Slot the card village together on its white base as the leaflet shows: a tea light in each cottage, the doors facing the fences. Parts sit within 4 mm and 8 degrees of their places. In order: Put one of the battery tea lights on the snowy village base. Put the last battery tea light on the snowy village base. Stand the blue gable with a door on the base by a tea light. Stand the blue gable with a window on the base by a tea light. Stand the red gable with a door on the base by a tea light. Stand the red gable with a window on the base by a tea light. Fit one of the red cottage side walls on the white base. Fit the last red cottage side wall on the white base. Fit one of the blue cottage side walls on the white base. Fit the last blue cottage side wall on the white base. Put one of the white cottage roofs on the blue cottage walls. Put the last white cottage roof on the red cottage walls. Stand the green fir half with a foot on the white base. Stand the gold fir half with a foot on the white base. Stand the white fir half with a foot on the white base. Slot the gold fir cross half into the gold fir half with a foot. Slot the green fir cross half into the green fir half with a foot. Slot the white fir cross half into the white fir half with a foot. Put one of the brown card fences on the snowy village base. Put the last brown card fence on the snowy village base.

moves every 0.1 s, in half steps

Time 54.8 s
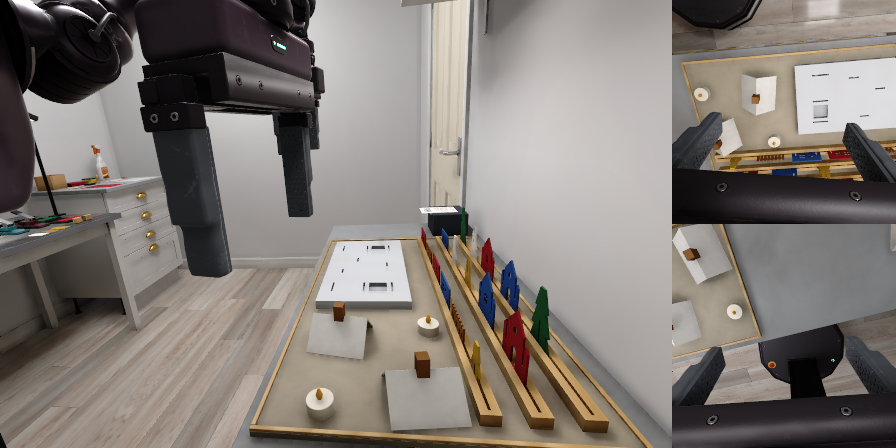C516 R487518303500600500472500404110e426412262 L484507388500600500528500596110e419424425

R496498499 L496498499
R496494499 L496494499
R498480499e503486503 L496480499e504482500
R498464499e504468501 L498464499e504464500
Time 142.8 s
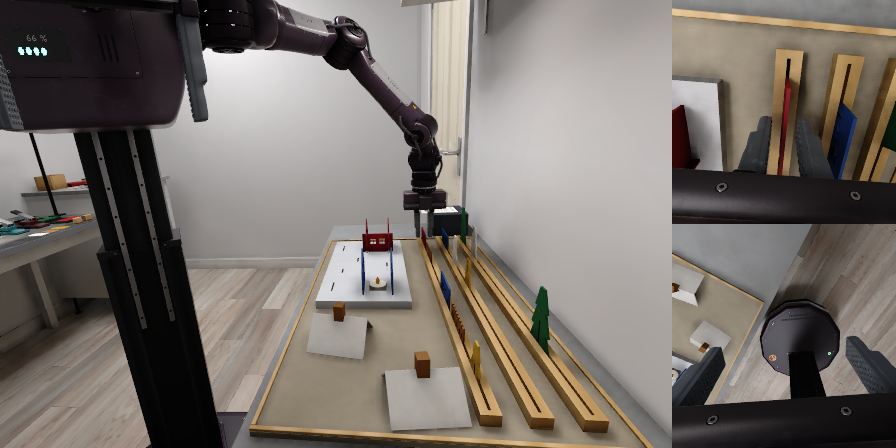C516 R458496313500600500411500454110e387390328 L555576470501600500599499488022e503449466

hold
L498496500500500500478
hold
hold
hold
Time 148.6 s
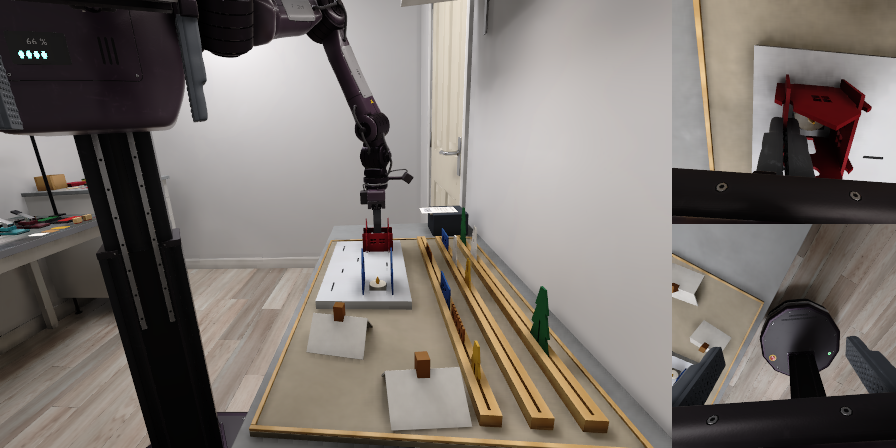C516 R458496313500600500411500454110e386391328 L523572472500600500489500401002e493432472

hold
hold
hold
hold
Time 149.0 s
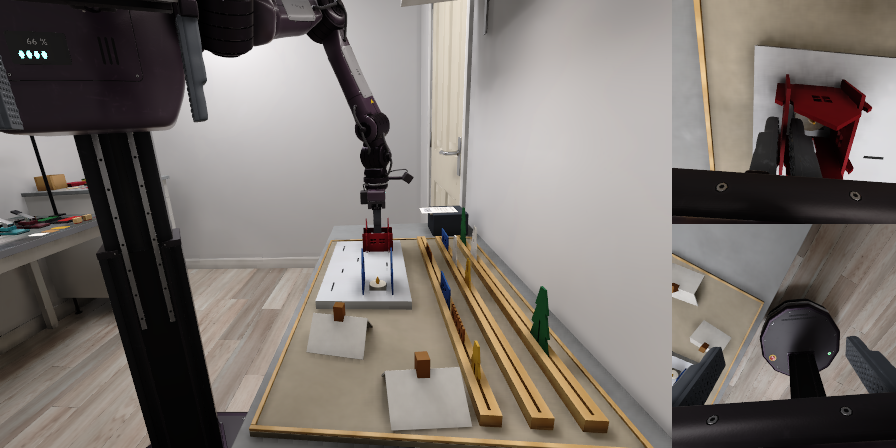C516 R458496313500600500411500454110e386391328 L523572472500600500489500401009e493432472

hold
hold
L498470500500500500513
L498440500
L504422500500494500500
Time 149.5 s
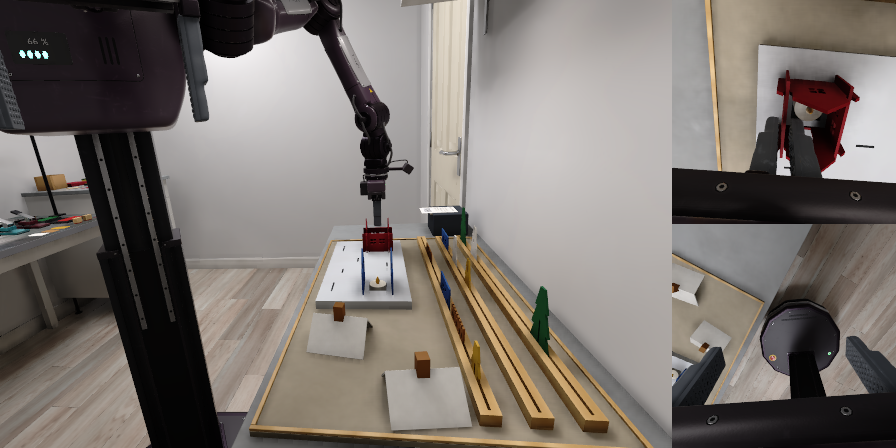C516 R458496313500600500411500454110e386391328 L523564472500600501489500401016e490427473

L514420496498486500500
L532448492498468500500e482486506
L550484490500450500500e504522508
L558508488500442500500
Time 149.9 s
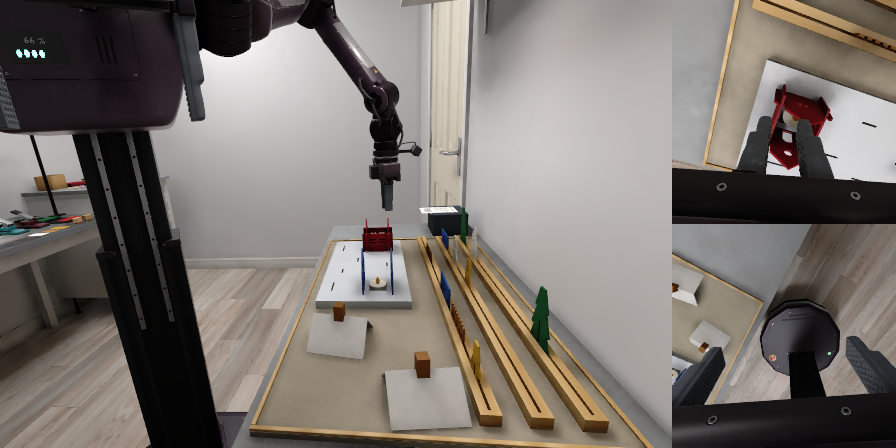C516 R458496312500600500411500454110e387391328 L532555470500600500518500402022e486423474

L558518488500440500500
L554518490500442500500
L552518488500442500500
L552518488502442498500
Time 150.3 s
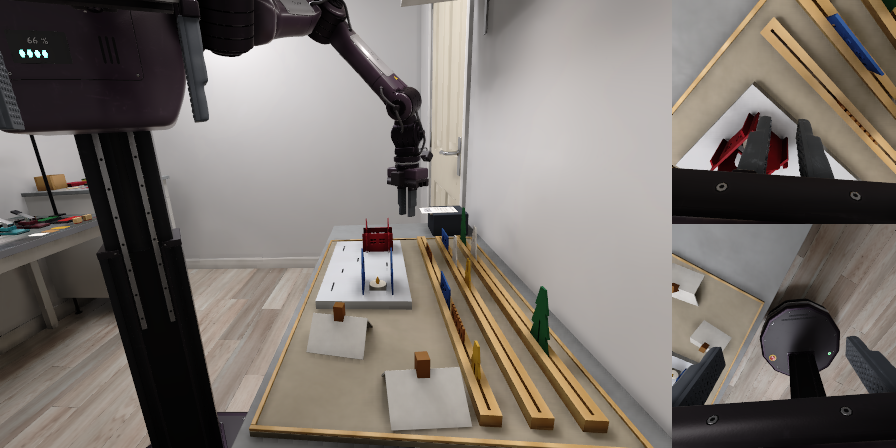C516 R458496313500600500411500454110e386391328 L545560468499600500560500420022e493432473

L554520488502442498500
L556520488500440500500e536550480
L556520490500440500500
L556520488500442500500
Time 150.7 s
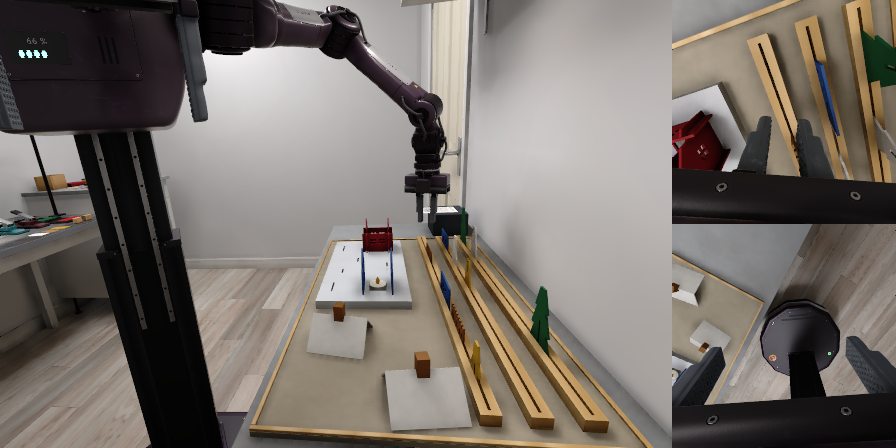C516 R458496313500600500411500454110e386391328 L558565465499600500589500455022e500442468

L552518488500444498500
L548516490500450498500
L540514492500460500500
L524506494502478500500
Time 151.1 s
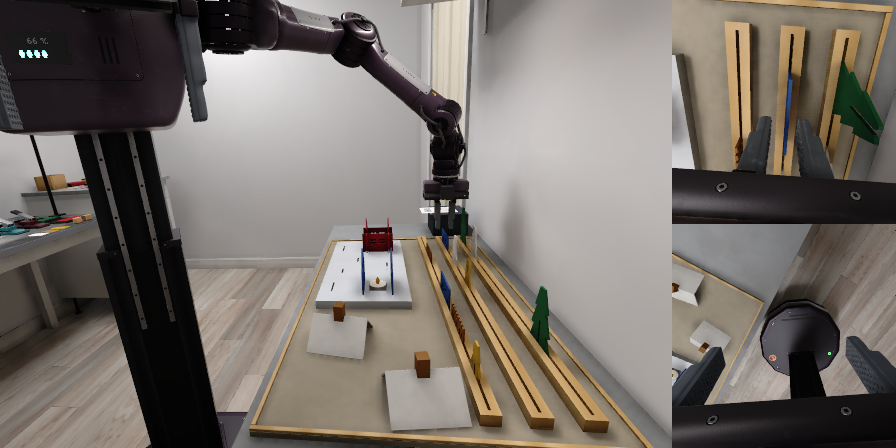C516 R458496313500600500411500454110e386391328 L568569463499600500599501488022e509449460

hold
L496496502500500498500
L494496502
hold
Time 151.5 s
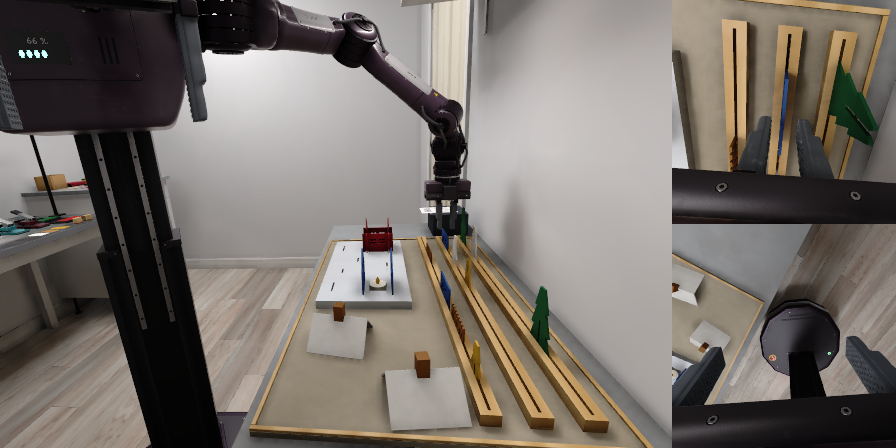C516 R458496313500600500411500454110e386391328 L569569463500600500599500489022e509450459

hold
hold
L498510500
L496522502e522500472
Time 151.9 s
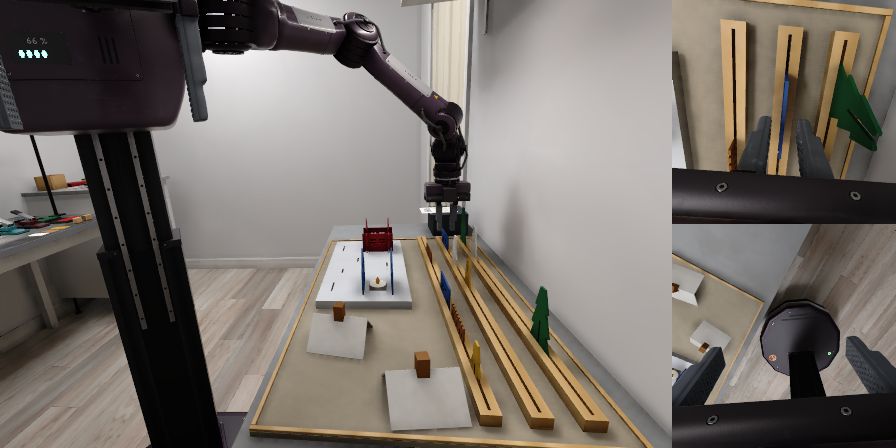C516 R458496313500600500411500454110e386391328 L569571463500600500599500489022e510450458

L496524500
L494522500
L498514498
L496508500
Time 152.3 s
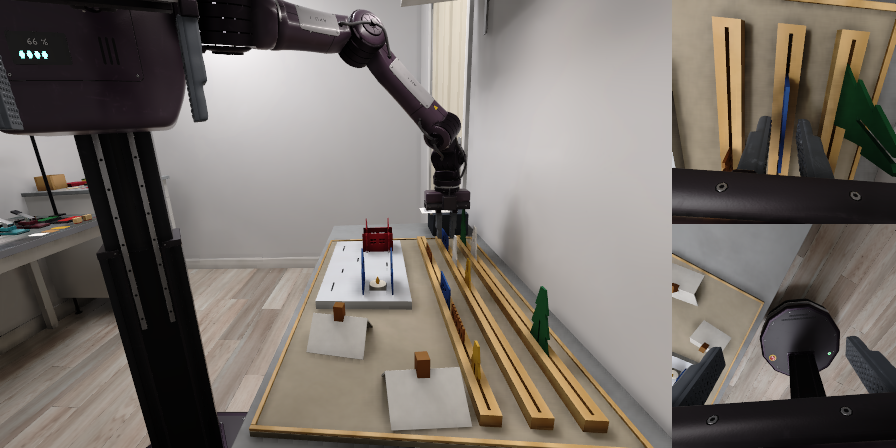C516 R458496313500600500411500454110e386391328 L569576463500600500599500489022e513451454

L496502502
hold
hold
L496496500500500500478
L496496500
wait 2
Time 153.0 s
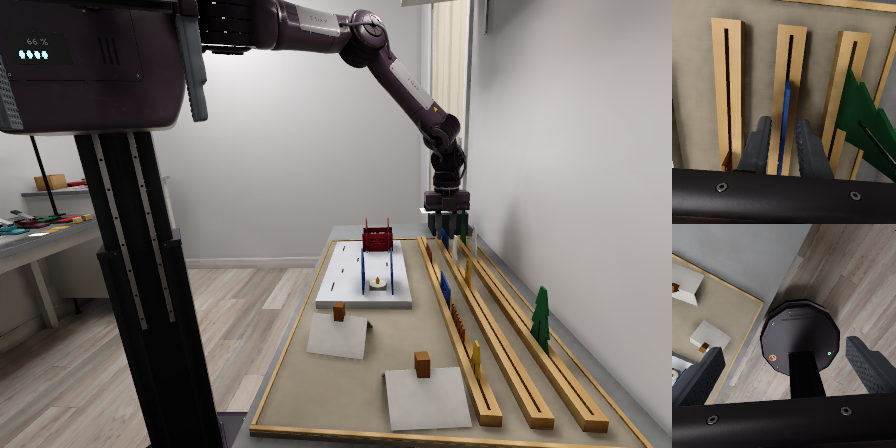C516 R458496313500600500411500454110e386391328 L568576463500600500599500489022e514451453

hold
hold
hold
hold
hold
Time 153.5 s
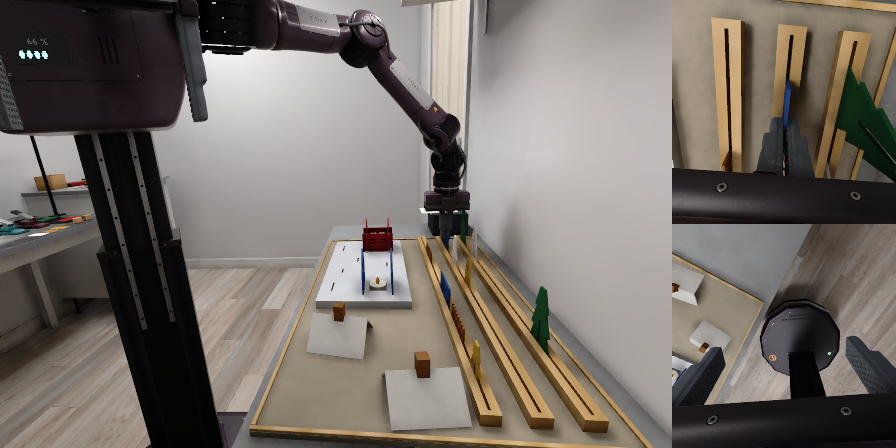C516 R458496313500600500411500454110e386391328 L568576463500600500599500489002e514451453

hold
hold
hold
L496494498
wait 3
L496496502500500500520
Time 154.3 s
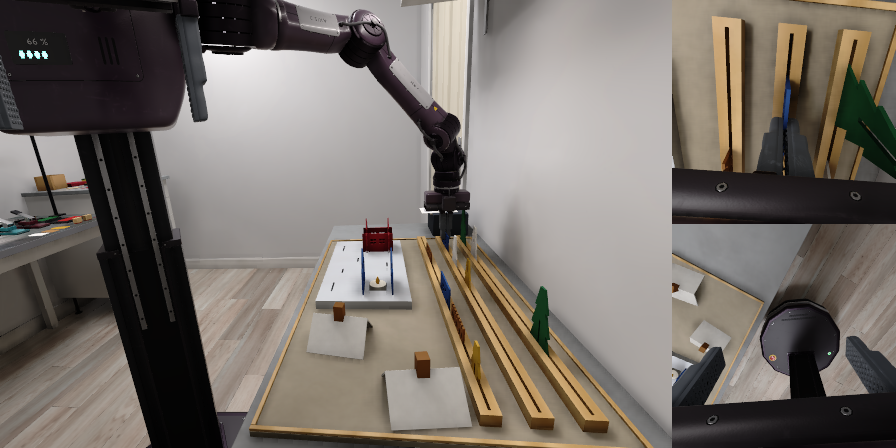C516 R458496313500600500411500454110e386391328 L568576463500600500599500489002e514451453

hold
hold
hold
hold
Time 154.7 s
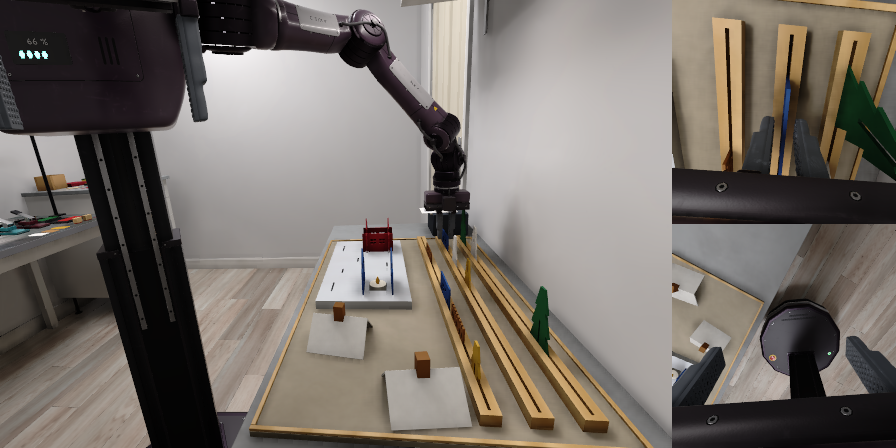C516 R458496313500600500411500454110e386391328 L568576463500600500599500489022e514451453

hold
L496492500
L496480500
L496472500e494488510
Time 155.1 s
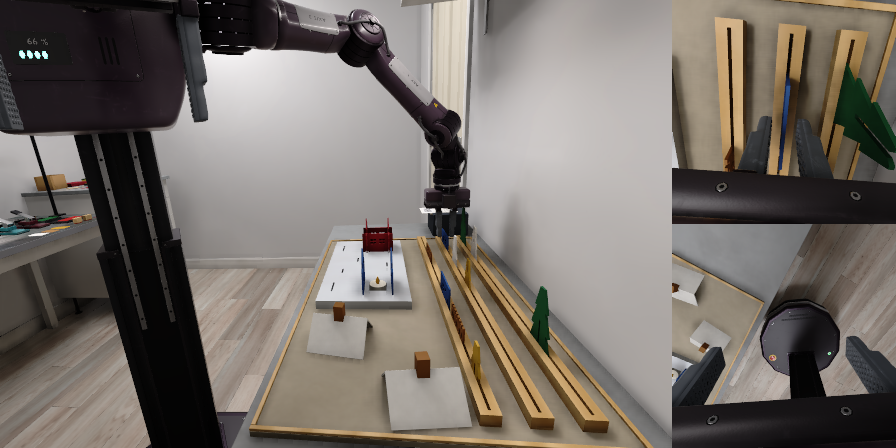C516 R458496313500600500411500454110e386391328 L568574463500600500599500489022e513450455

L496470500e496486508
L496474500e498488504
L498480500e498496502
L498486500
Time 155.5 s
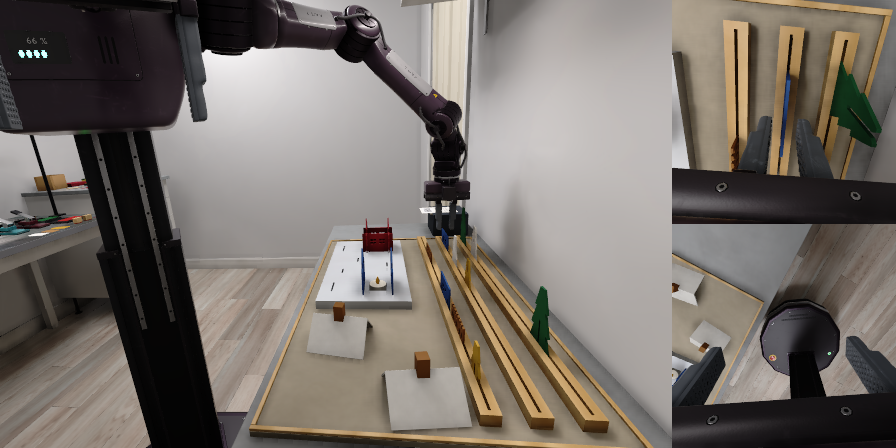C516 R458496313500600500411500454110e386391328 L568569463500600500599500489022e511447457

hold
hold
hold
L496510498
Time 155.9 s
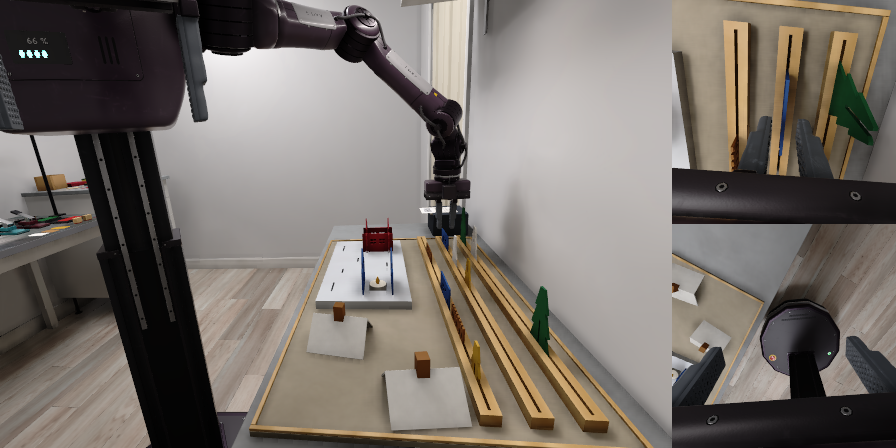C516 R458496313500600500411500454110e386391328 L568569463500600500599500489022e511447457

L496522498e520506474
L498526500
L496524502
L498516500
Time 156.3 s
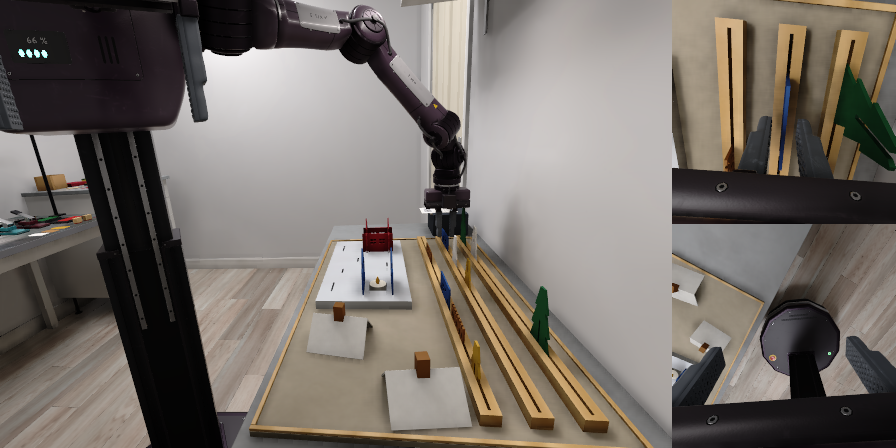C516 R458496312500600500411500454110e386391328 L568575463500600500599500489022e514449453

L496508500
L496502500
hold
hold
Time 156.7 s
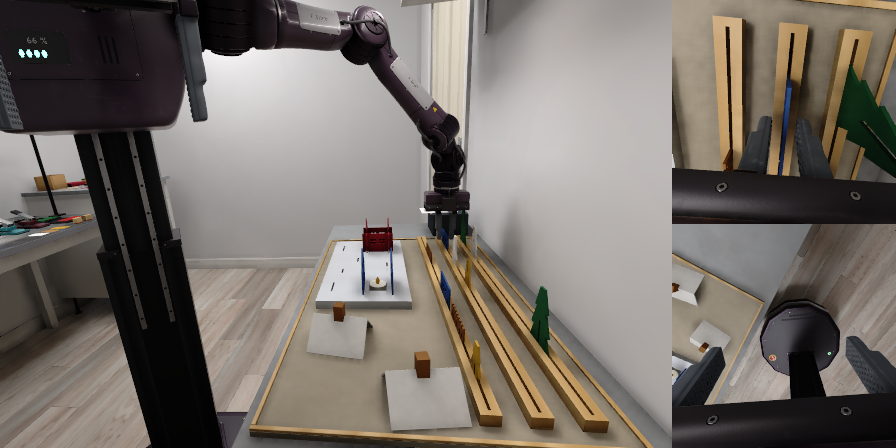C516 R458496313500600500411500454110e386390328 L568576463500600500599500489022e515450451

L498496502500502500478
hold
hold
hold
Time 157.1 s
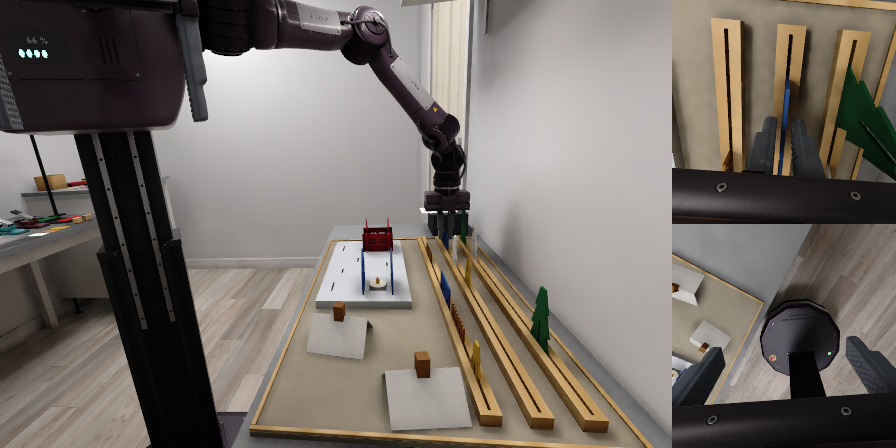C516 R458496313500600500411500454110e386391328 L568576463500600500599500488006e515450451

hold
hold
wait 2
L496498500500500498520
hold
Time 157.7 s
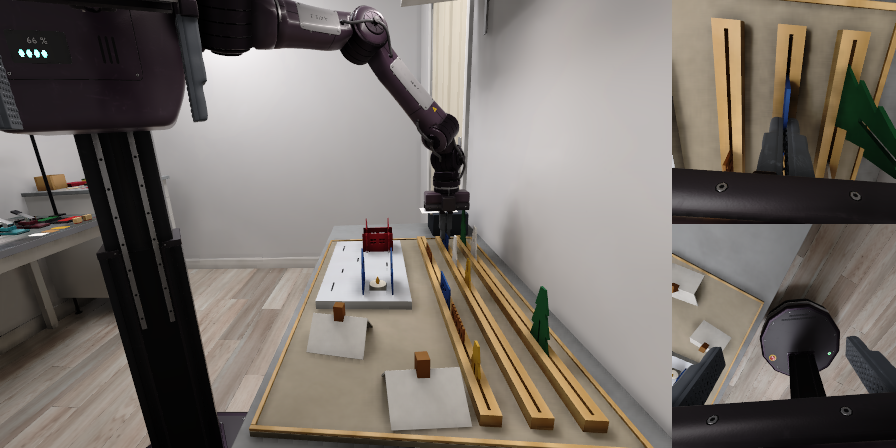C516 R458496313500600500411500454110e386391328 L568576463500600500599500488002e515450452

L496498500500500500500
hold
L498496500
hold
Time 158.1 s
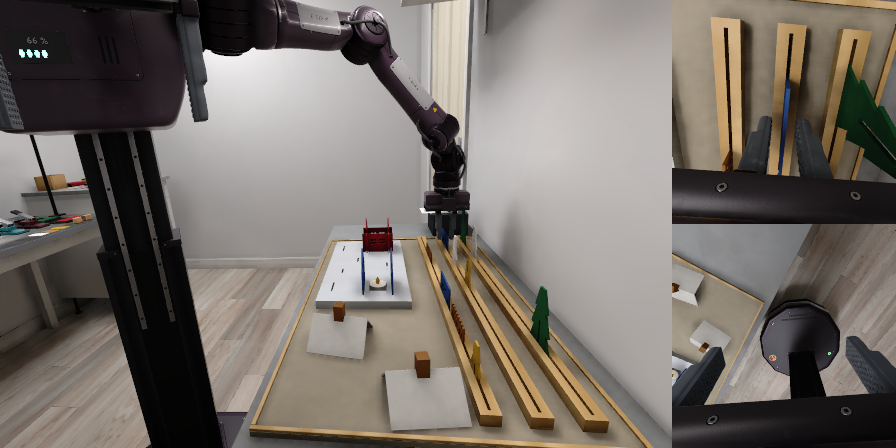C516 R458496313500600500411500454110e386391328 L568576463500600500599500488022e515450451

L496490500
L496480500
L496472500
L496472500e496484506
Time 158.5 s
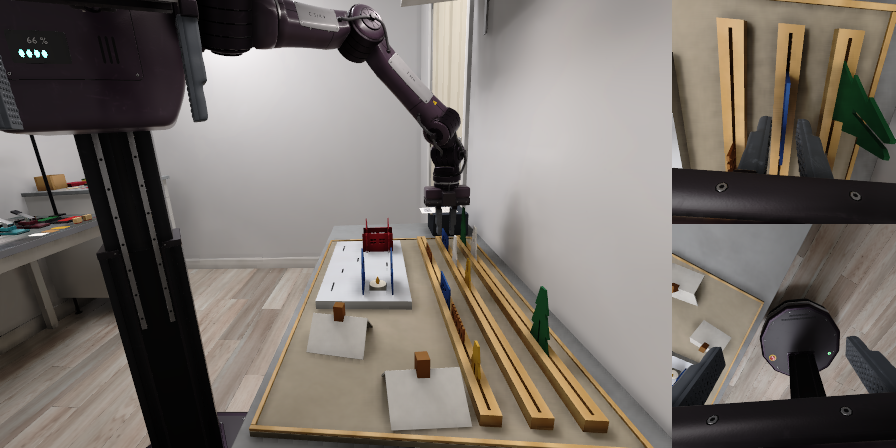C516 R458496313500600500411500454110e386391328 L568572463500600500599500488022e513448454

L496474502e498484500
L496480500e498494500
L498486500
hold
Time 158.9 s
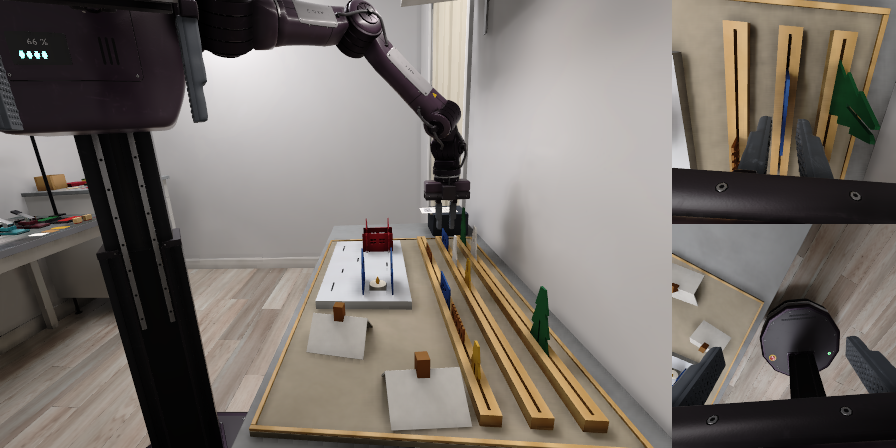C516 R458496313500600500411500454110e386391328 L568569463500600500599500488022e512445456

hold
hold
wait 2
L498510500
L498522500
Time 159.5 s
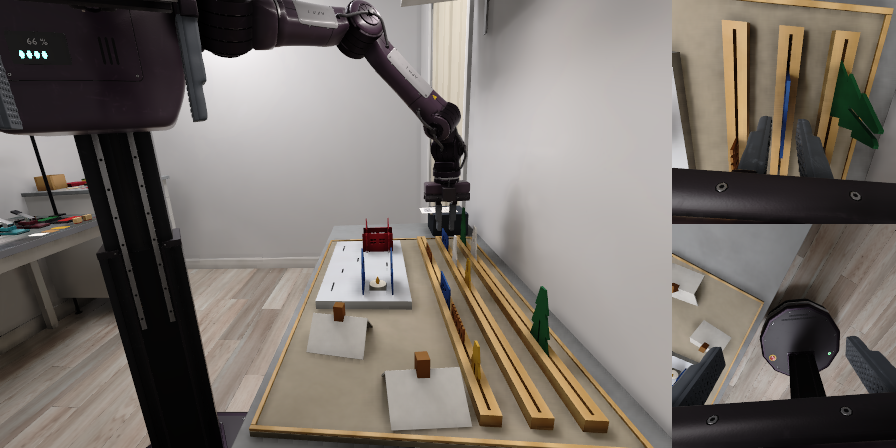C516 R458496313500600500411500454110e386391328 L568571463500600500599500488022e512446455

L498526500500498500500
L498522500
L498516500
L496510502
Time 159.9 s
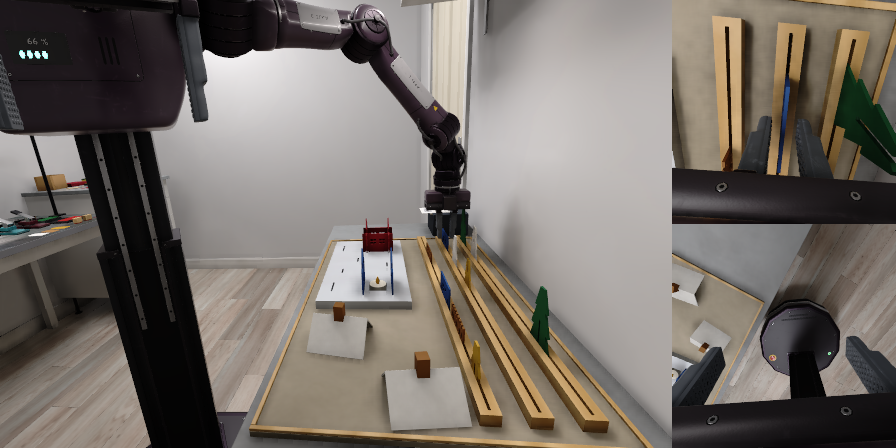C516 R458496313500600500411500454110e386391328 L569576463500600500599500489022e515449451

hold
hold
hold
L498498500500500500478
hold
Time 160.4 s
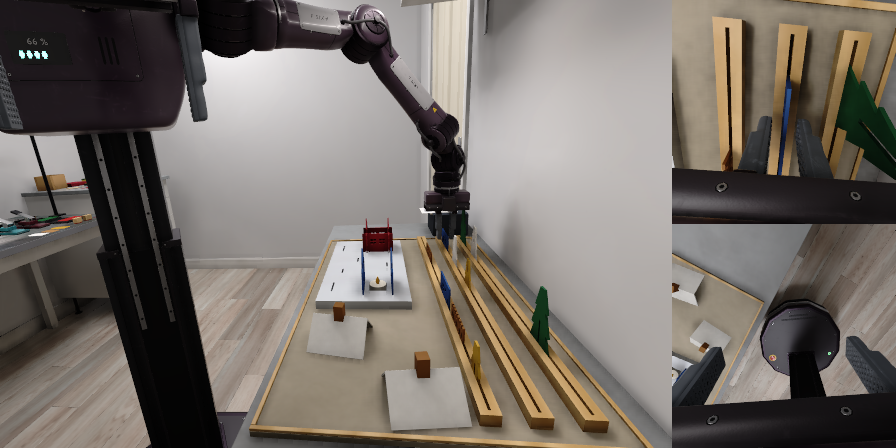C516 R458496313500600500411500454110e386391328 L568576463500600500599500489022e515449451

hold
L496496500
hold
hold
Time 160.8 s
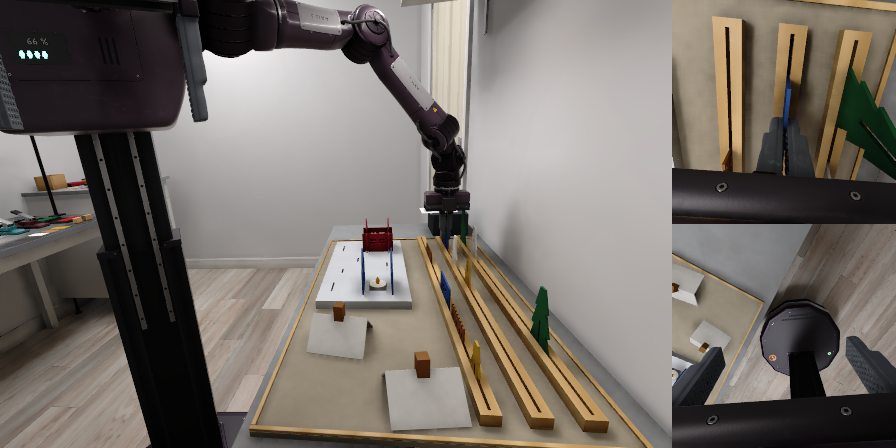C516 R458496313500600500411500454110e386391328 L568576463500600500599500489002e515449451

hold
hold
L498496500500500500520
hold
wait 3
